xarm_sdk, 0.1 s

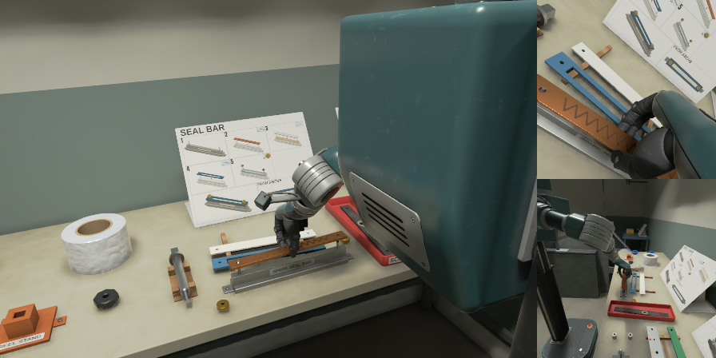R 461 44 69, -1 0 -100, 100 6 -1, 23, tips 16 29 124, 24 66 125, 7 66 125, -10 43 56, -22 42 51. Camera -214 289 526, 89 -27 -37, -31 -95 -5
arm.set_servo_cartesian([460.7, 43.8, 69.3, -179.3, 0.1, 93.5])
arm.set_gripper_position(200)
arm.move_thumb(15.8, 28.6, 124.3)
arm.move_index(23.5, 66.4, 125.2)
arm.move_middle(7.0, 66.0, 125.1)
arm.move_ring(-9.9, 42.7, 56.1)
arm.move_little(-21.7, 41.7, 51.0)

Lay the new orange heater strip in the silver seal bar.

arm.set_servo_cartesian([461.4, 44.3, 68.3, -179.8, -0.4, 93.7])
arm.set_gripper_position(70)
arm.move_thumb(18.2, 50.8, 117.2)
arm.move_index(21.7, 55.9, 122.3)
arm.move_middle(6.2, 54.4, 120.5)
arm.move_ring(-10.0, 42.9, 55.8)
arm.move_little(-21.0, 40.8, 51.8)
